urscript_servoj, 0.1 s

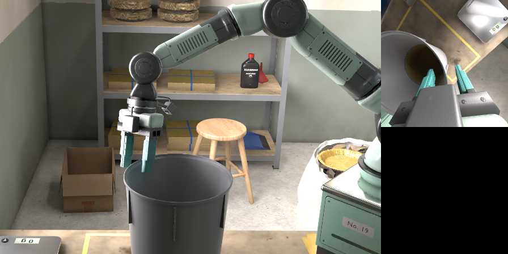R joints -28 47 20 74 0 57 -56, 429 396 265, -12 24 -96, 99 14 -8, 52. Camera -478 1250 865, 61 -70 -38, -74 -67 4
servoj([-0.4889, 0.8245, 0.3481, 1.2885, 0.0037, 0.9881, -0.9784])
rq_move(115)

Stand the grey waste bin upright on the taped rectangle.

servoj([-0.4220, 0.7630, 0.3646, 1.4281, 0.0772, 0.8436, -0.9348])
